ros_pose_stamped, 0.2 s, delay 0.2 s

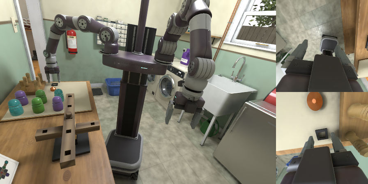R 16 -652 850, 0 0 -100, 50 -87 0, 61. L 514 250 1039, 0 0 -100, 0 -100 0, 94. Base. Camera 932 73 1351, -89 -2 -45, -10 98 15
right_pose: {position: {x: 0.0159, y: -0.6524, z: 0.8501}, orientation: {x: 0.966, y: 0.258, z: 0.002, w: 0.000}}
right_gripper: {position: 0.0605}
left_pose: {position: {x: 0.5143, y: 0.2498, z: 1.0391}, orientation: {x: -1.000, y: 0.000, z: 0.001, w: 0.000}}
left_gripper: {position: 0.0940}
base: {forward: 0.0000, left: 0.0000, turn_left: 0.000}

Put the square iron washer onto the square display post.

right_pose: {position: {x: 0.0156, y: -0.6518, z: 0.8406}, orientation: {x: 0.967, y: 0.254, z: 0.001, w: 0.000}}
left_pose: {position: {x: 0.5144, y: 0.2504, z: 1.0389}, orientation: {x: -1.000, y: 0.000, z: 0.001, w: 0.001}}
base: {forward: 0.0000, left: -0.0001, turn_left: 0.000}
